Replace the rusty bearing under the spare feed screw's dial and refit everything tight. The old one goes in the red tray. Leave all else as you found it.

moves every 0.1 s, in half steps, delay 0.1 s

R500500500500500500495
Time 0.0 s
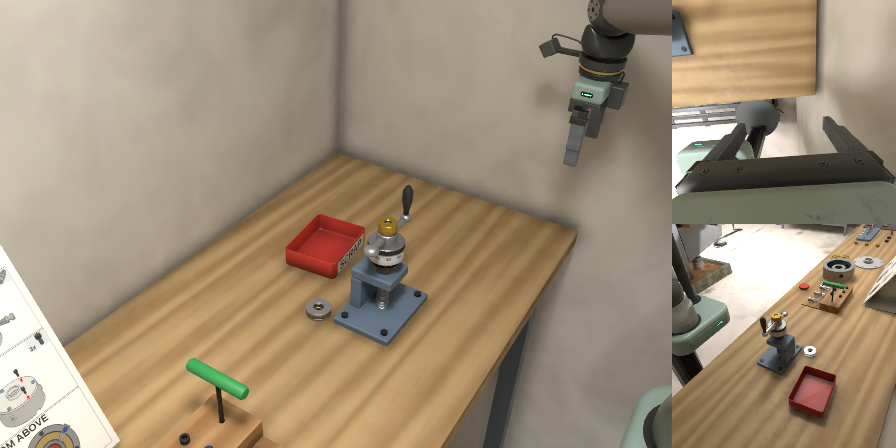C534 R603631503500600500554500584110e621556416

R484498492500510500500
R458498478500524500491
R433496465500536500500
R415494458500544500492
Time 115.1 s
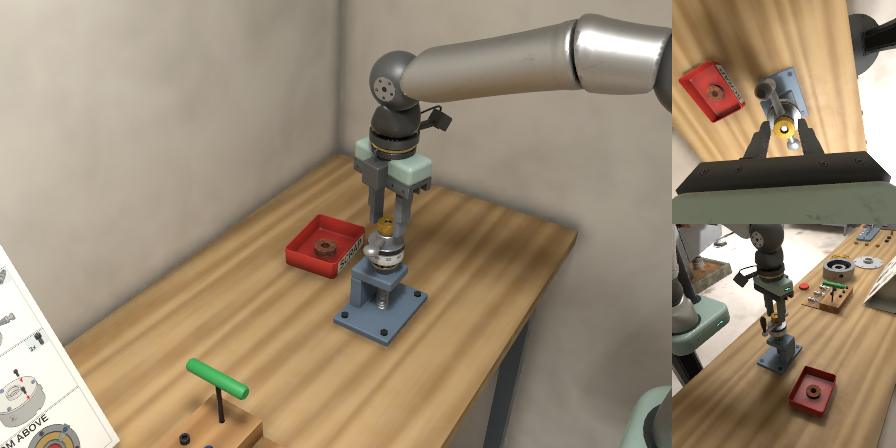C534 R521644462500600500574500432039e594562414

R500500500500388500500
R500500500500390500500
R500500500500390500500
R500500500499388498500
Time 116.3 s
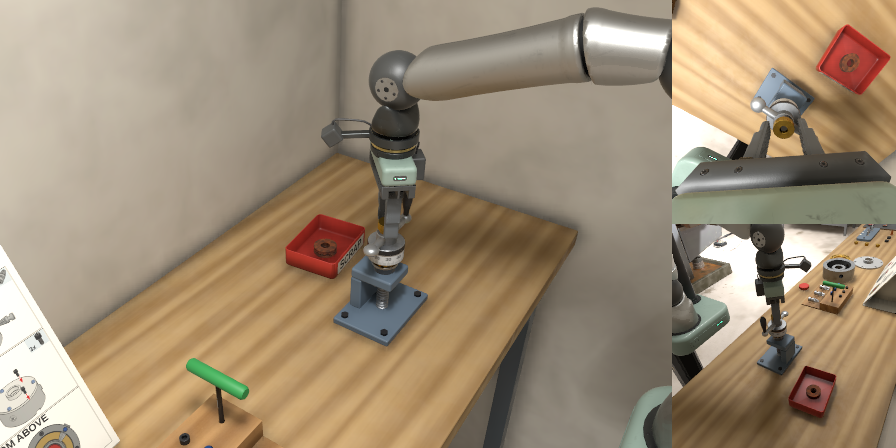C534 R521644462500600500478500597039e598562421

R500500500500388500500
R500500500500390500500
R500500500500402500500
R500500500500420500500
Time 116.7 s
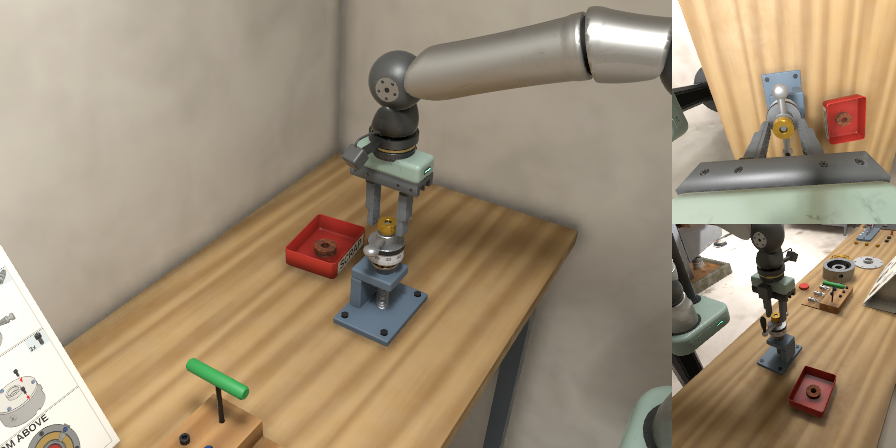C534 R521644462500600500413500549039e599562423

R500500500500448500461
R500500500500478500500
hold
hold
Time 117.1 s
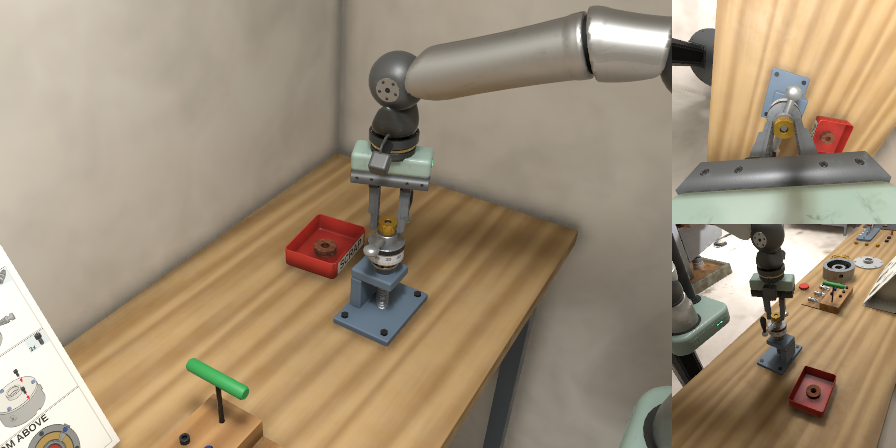C534 R521644462500600500402500519029e600562424

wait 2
R500500500500520500500
R500500500500542500500
R500500500500564500500
R500500500500580500500
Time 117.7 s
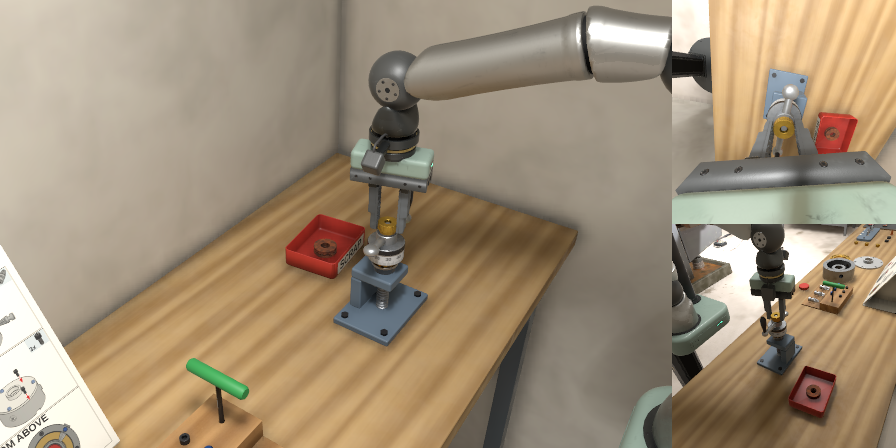C534 R521644462500600500406500534029e599562424

R500500500500586500500
R500498500500586500500
R500498500500586500500
R500498500500586500500
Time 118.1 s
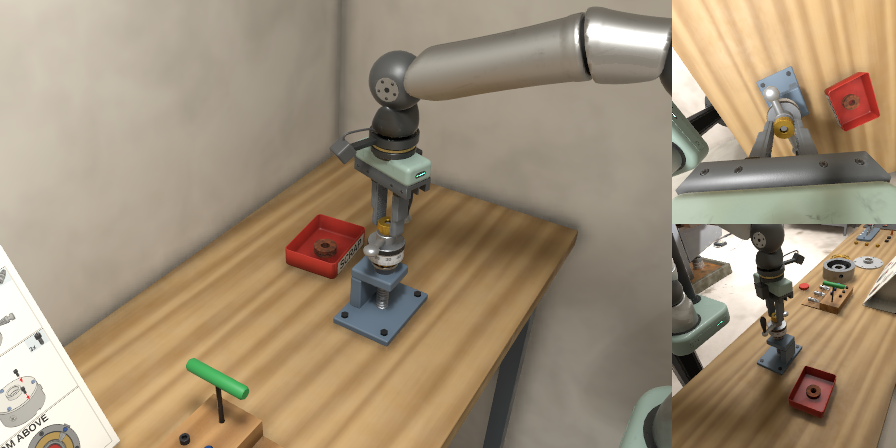C534 R521645462500600500444500583029e599562422

R500498500500588500500
R500498500502588499500
R500498500502586499500
R500498500501586502500
